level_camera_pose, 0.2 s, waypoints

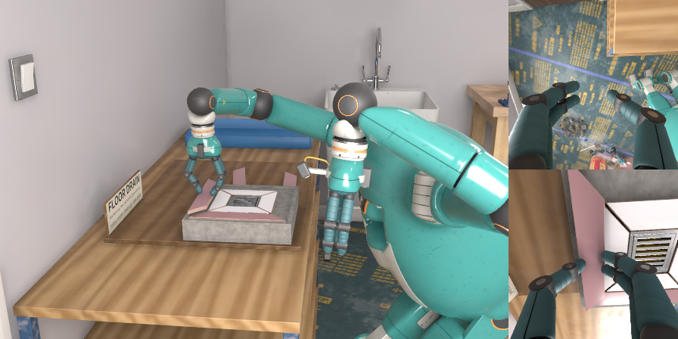R -137 526 1456, 1 100 1, 99 -1 -14, 22, tips 0 -20 146, 12 19 147, -12 19 147. L 133 429 912, -12 99 -10, 22 12 97, 39, tips 0 29 145, 12 -28 147, -12 -28 147. Base. Camera 628, -1 31 95, 100 2 0
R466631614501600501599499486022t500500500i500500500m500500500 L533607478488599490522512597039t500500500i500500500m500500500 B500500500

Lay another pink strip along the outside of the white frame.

R465634614501600501599499486007t500515494i500488496m500487496 Lt500501501i500500499m500499500
